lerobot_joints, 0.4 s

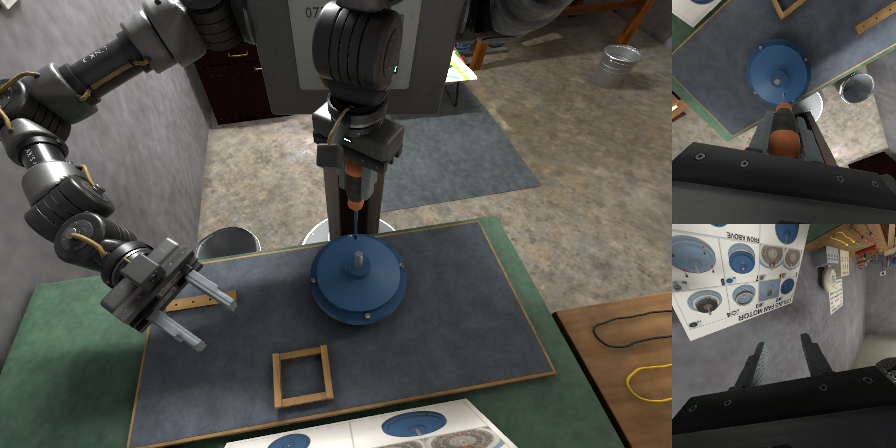R joints 69 58 -83 108 0 12 75, 602 -167 275, 47 88 -6, -88 47 0, 46. L joints 125 3 -98 114 -70 30 -9, 392 9 293, -1 0 -100, -54 -84 0, 29. Torso joints 774. Base. Camera 736 9 672, -58 -6 -81, -5 100 -4
{"right_j1.pos": 68.9, "right_j2.pos": 58.0, "right_j3.pos": -82.5, "right_j4.pos": 107.8, "right_j5.pos": -0.1, "right_j6.pos": 12.4, "right_j7.pos": 75.3, "right_grip.pos": 42, "left_j1.pos": 125.1, "left_j2.pos": 3.0, "left_j3.pos": -97.8, "left_j4.pos": 113.6, "left_j5.pos": -69.5, "left_j6.pos": 30.0, "left_j7.pos": -9.3, "left_grip.pos": 26, "t1.pos": 774.1, "forward.pos": 0.0, "left.pos": 0.0, "turn_left.pos": 0.0}

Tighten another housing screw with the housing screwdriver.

{"right_j1.pos": 68.9, "right_j2.pos": 57.9, "right_j3.pos": -82.5, "right_j4.pos": 107.6, "right_j5.pos": -0.1, "right_j6.pos": 12.4, "right_j7.pos": 75.4, "right_grip.pos": 42, "left_j1.pos": 127.4, "left_j2.pos": 3.7, "left_j3.pos": -102.7, "left_j4.pos": 106.3, "left_j5.pos": -69.1, "left_j6.pos": 33.3, "left_j7.pos": 34.9, "left_grip.pos": 0, "t1.pos": 773.6, "forward.pos": 0.0, "left.pos": 0.0, "turn_left.pos": 0.0}
